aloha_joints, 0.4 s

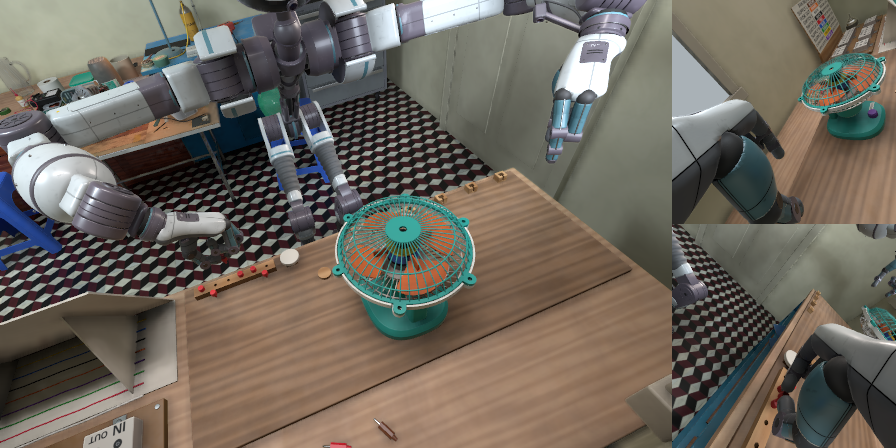R joints 138 79 -99 114 125 -66 -72, 609 -331 881, 16 5 -99, -10 99 4, 0, tips 24 43 133, 27 70 135, 9 56 78. L joints 149 67 -96 98 112 -57 -16, 781 319 1062, 12 -12 -99, -70 70 -17, 38, tips 22 -18 153, 22 -98 155, 9 -54 92. Torso joints 271. Base. Camera 1143 -180 1454, -67 14 -73, 34 93 -13
[2.597, 1.169, -1.682, 1.709, 1.960, -1.001, -0.272, 0.32, 0.022, -0.018, 0.153, 0.022, -0.098, 0.155, 0.009, -0.054, 0.092, 2.400, 1.386, -1.737, 1.989, 2.181, -1.147, -1.248, 0.00, 0.024, 0.043, 0.133, 0.027, 0.070, 0.135, 0.009, 0.056, 0.078, 0.271, 0.000, 0.000, 0.000]

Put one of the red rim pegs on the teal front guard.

[2.596, 1.169, -1.682, 1.711, 1.959, -0.999, -0.272, 0.32, 0.022, -0.018, 0.153, 0.022, -0.098, 0.155, 0.009, -0.054, 0.093, 2.510, 1.280, -1.748, 2.035, 1.893, -0.971, -0.536, 0.00, 0.025, 0.051, 0.130, 0.028, 0.062, 0.132, 0.009, 0.056, 0.078, 0.272, 0.000, 0.000, 0.000]
